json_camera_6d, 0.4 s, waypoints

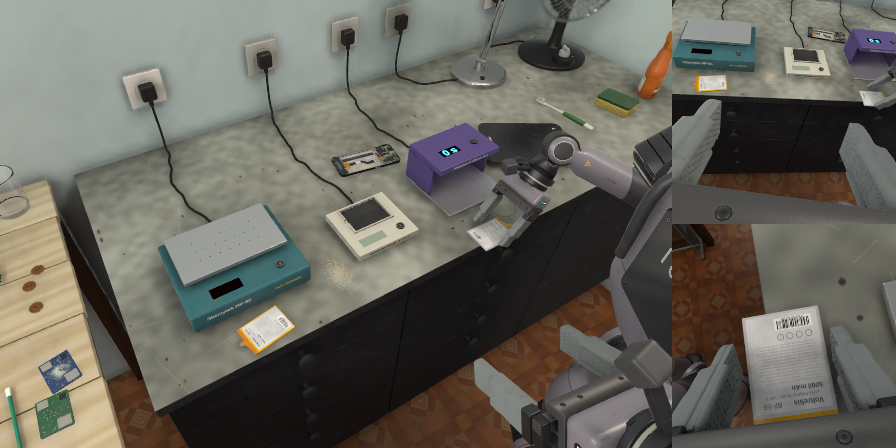R 334 11 1045, -52 77 38, -49 -63 60, 70. L 192 133 484, -35 -28 90, 93 -25 28, 94. Camera 777, 0 -70 -72
{"right": {"position": [0.334, 0.011, 1.045], "rotation": [-0.702, -0.123, -0.701, -0.491, -0.629, 0.603], "gripper": 0.070}, "left": {"position": [0.192, 0.133, 0.484], "rotation": [-0.151, -0.927, -0.343, 0.925, -0.255, 0.281], "gripper": 0.094}}

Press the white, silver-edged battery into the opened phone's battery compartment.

{"right": {"position": [0.334, 0.011, 1.045], "rotation": [-0.702, -0.123, -0.701, -0.492, -0.629, 0.602], "gripper": 0.055}, "left": {"position": [0.192, 0.133, 0.484], "rotation": [-0.151, -0.927, -0.343, 0.925, -0.255, 0.281], "gripper": 0.094}}
